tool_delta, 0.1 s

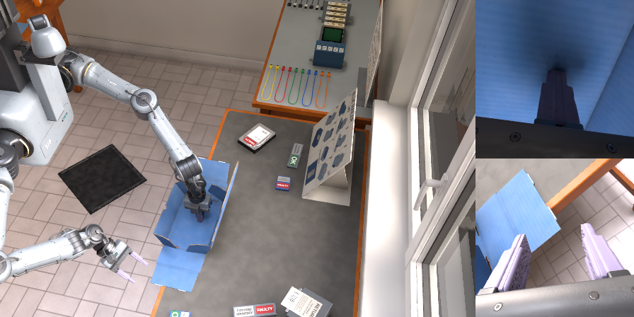R -344 1493 820, 67 71 -22, -57 31 -76, 60. L -143 1545 1077, 5 100 -6, 97 -7 -24, 0. Base. Camera 2310, 0 74 67, 100 0 0

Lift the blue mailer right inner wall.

R495510510504510488500 L500498509500499500500 B500500500
